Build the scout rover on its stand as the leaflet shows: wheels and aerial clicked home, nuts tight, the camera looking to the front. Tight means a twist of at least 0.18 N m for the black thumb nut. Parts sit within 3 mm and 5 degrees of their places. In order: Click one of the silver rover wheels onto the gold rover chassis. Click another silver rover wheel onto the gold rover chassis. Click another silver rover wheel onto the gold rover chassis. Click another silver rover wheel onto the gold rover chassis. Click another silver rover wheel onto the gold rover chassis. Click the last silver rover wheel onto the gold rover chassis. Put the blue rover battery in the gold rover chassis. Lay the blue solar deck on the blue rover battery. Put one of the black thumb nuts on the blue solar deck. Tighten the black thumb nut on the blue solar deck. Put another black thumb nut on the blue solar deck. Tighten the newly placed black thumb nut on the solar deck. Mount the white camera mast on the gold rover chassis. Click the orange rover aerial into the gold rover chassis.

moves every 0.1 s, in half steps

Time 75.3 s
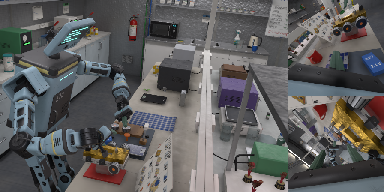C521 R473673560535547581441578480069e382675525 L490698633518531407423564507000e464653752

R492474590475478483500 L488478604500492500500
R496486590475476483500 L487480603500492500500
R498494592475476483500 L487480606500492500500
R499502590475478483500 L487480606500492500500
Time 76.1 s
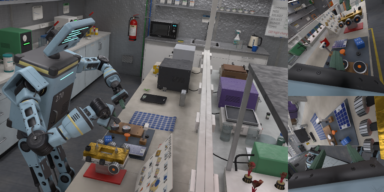C521 R473674600525569567474572435069e397675532 L484689679530532410423564497000e433649791

R506516588474478485500 L487478603500492500500
R509520587475476483500 L488480591498492499500
R512524587475476483500 L492482577498494499500
R514526587473478482500 L496486555500496500500
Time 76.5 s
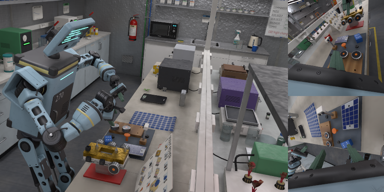C521 R474678618523579557495559420069e410675541 L482685698536532412424564492000e414643800

R517528586473478482500 L499490537500496500500
R519534587475478483500 L499496522
R522538587474478485500e532500534 L497498513e486504505
R526542585473478482500e553490569
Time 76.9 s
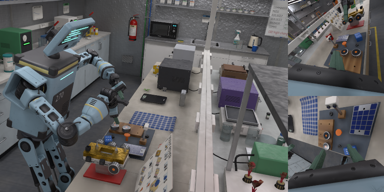C521 R479686637526585545516542411069e422674554 L482684702537532413424565491000e409640802

R530542586472478484500
R532550587474478485500 L500504503499500502500
R536548585473478482500
R534554584473478482500
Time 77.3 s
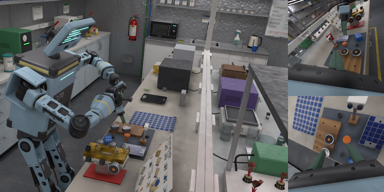C521 R486697656530590531534520408069e433672572 L482684703537532412424564491000e409641802

R535556582475478483500
R534550574478480486500
R530546563481484488500
R520538540487490490500
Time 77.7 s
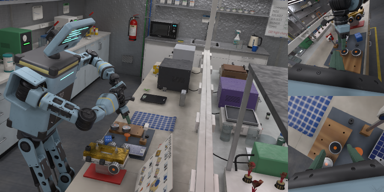C521 R493707671536591521548502412069e438671590 L482684703537532412424564491000e409641802

R510530520495494494500
R502522507
R500516503500500500500
hold
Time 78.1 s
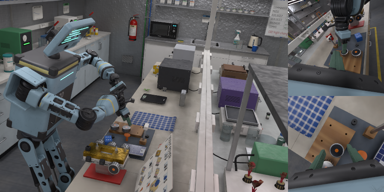C521 R493712673537591520549499413069e437672594 L482684703537532412424564491000e409641802

hold
hold
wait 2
R498516499
R496532499502500501500
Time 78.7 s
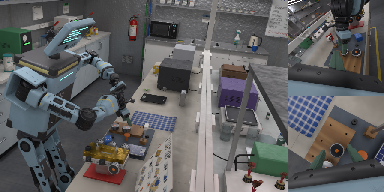C521 R493713673537590520549499413069e437673594 L482684703537532412424564491000e409641802

R496542499
R497542500
R498538499e496510499
R498530499500498500500
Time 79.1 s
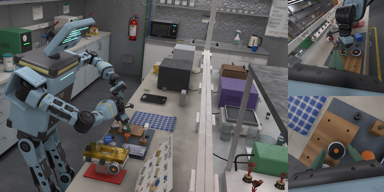C521 R493721673537591521549500413069e435677593 L482684703537532412424564491000e409641802

R498518499 L500500500
hold
hold
R500500500500500500475
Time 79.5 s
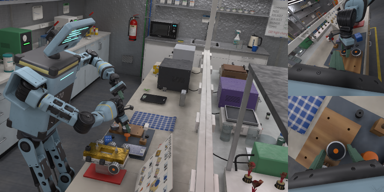C521 R492724673537591521550500413069e435677593 L482684703537532412424564491000e409641802

hold
hold
hold
hold
hold
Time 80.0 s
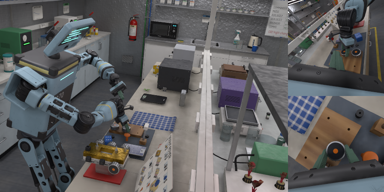C521 R492724673537591521550500413054e435677593 L482684703537532412424564491000e409641802

R500482500
R501462498
R501442498500502500500
R499430492503504502500
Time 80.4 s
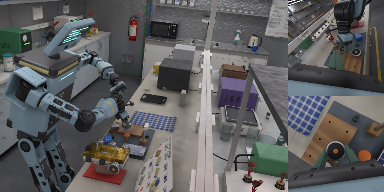C521 R492715672537591521549501413054e436674593 L482684703537532412424564491000e409641802

R493424470510508507500
R488424443517514511500
R483428424522518514500
R479434416525522517500e481494413 L499500494
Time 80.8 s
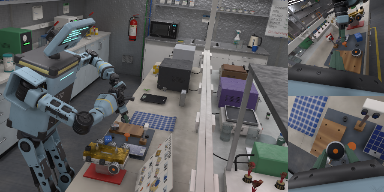C521 R489699659532590529539516409054e436672581 L482684703537532412424564491000e409641802

R478440413525522517500 L501504483
R480442411527522518500 L498510466500504500500
R480450411527524518500 L499514442500506500500
R481454410527524518500 L500518422502508501500
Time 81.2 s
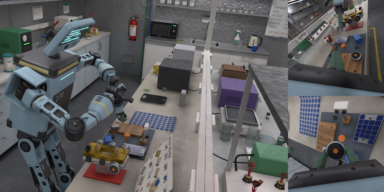C521 R485687641527587542520537409054e429672563 L482687693534531411423564494000e415643800

R479462409527522518500 L498522408502508501500e577532466
R478466410528522516500 L497524399500508500500e587526456
R480470411528524516500 L496522396500508500500
R481474410525524517500 L498520398501510498500
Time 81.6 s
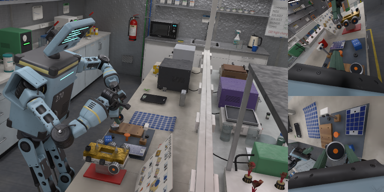C521 R480679621525580555499557418054e418674548 L481691671528531409423564499000e434647790

R481478410525522517500 L499522399501510498500
R481484413527522518500 L499524399500510500500
R481488413528522516500 L498522400500508500500
R481492410525522517500 L497524399500508500500
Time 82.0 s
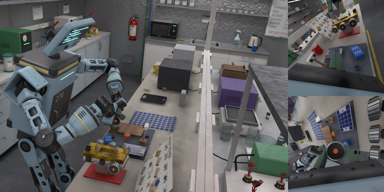C521 R476676602525571566479570432054e404675536 L480696649521531407423564504000e453648773

R479492409525522517500 L498522398500510500500
R481492410527524518500 L498522398502510501500
R482492408528524516500 L498522398500510500500
R482494408526522515500 L498522398500510500500
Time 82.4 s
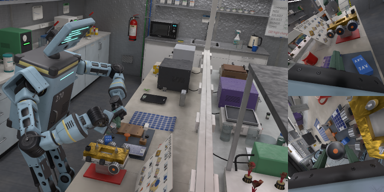C521 R472674582529560574460578452054e390675529 L479701627514531406424564510000e464652752

R482494408525522517500 L498524398500508500500
R482494411525522517500 L498520398501508498500
R481498410525522517500 L497522399500510500500
R482504408525522517500 L497520402500510500500
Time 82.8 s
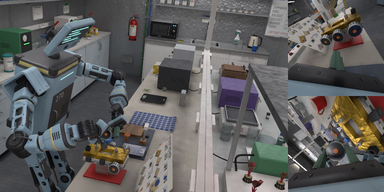C521 R469673562534550580444579475054e379674524 L479705604507531405425564516000e469658731

R482516408527524518500 L496518414500506500500
R484528409528524516500 L493510427500504500500
R484548412523522515500e468502496 L492506448
R485564418522520514500 L493502467
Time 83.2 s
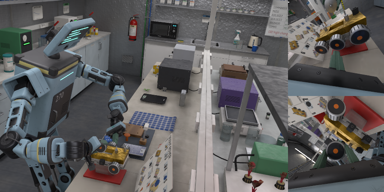C521 R465681542542538582432574500054e371674522 L477707590504531405425564518000e468662716

R485578428520518513500 L497502480
R487586442519514512500 L499500489
R492586461513512510500
R498576483510508507500
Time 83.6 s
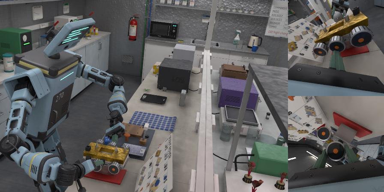C521 R463698531548531582428567517054e370679525 L477707588504531405425564518000e468662713

R504552505505506504500
R507526520
R506508522
R503502515502500501500 L500500500
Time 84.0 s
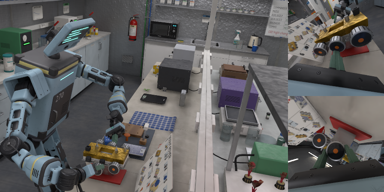C521 R465704534549531581427566519054e370682527 L477707588505531405425564518000e468662713

hold
L501500498
hold
hold
hold
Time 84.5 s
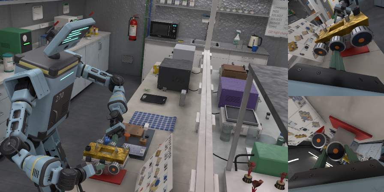C521 R465704535549530582427566520054e370683527 L477707588505531405425564517000e468662713

R503498510500498500500
R505498516
R505498519500498500500
R505498516
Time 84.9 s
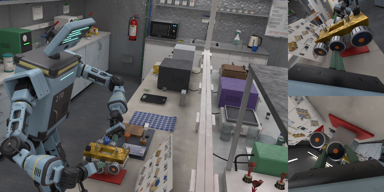C521 R466703538548530582427566518054e370683527 L477707588505531405425564518000e468662713

R505500516 L498498493501500498500
R503500515 L497498488
R503500515 L497496485
R505500514 L495500486
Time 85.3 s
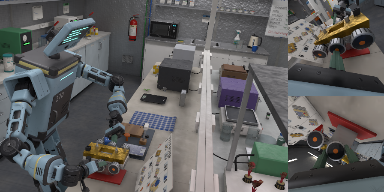C521 R466704541548530582427566518054e369684528 L476707585505532405425564518000e468661710

R507500518 L497500485
R507502518 L498502483
R509502522 L494502478
R509504527 L489502474
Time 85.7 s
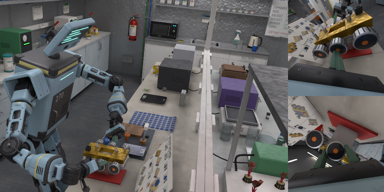C521 R467703542548531582427566518054e369684528 L477708585506532406425564517000e468660709

R511504531 L486500469
R513506535 L484498465
hold
hold
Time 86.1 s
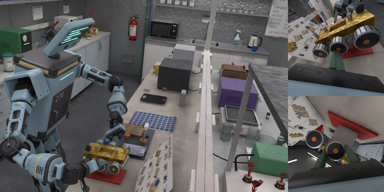C521 R467704542549532581427566519054e369684528 L478708584507533406425564517000e468660708

R511504526 L479494474
R507502518 L481492485
R503500510 L486492495
R501500506 L493494502
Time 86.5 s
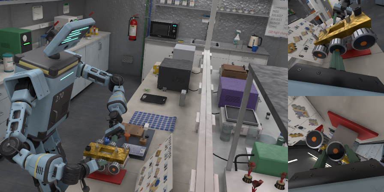C521 R467704542549531581427566518054e369684528 L476707585505532405425564518000e468660709

R500498500 L497498508
R500498497 L500500513
R498498496 L501500511
R498498493 L504500508
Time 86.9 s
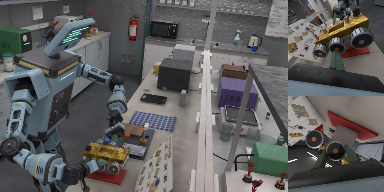C521 R467704542548531582427566518054e369684528 L476707587505532405426564518000e469660711

hold
hold
L498500499
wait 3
R498500493500498500511
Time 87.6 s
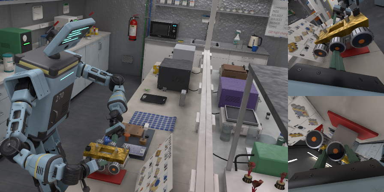C521 R467704542548531582427566518054e369684528 L476707587505532405425564518000e469660712

hold
hold
hold
R499498492 L501500511
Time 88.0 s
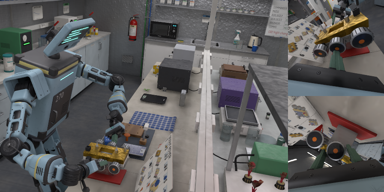C521 R466704541548531582427566518065e369684528 L476707587505532405425564518000e469660711

R493498472 L503498525
R485482473498498499504e494480488 L505494546500498500500
R474454495494494495500 L507488570500494500500
R467430523487490490500 L505482589500492500500
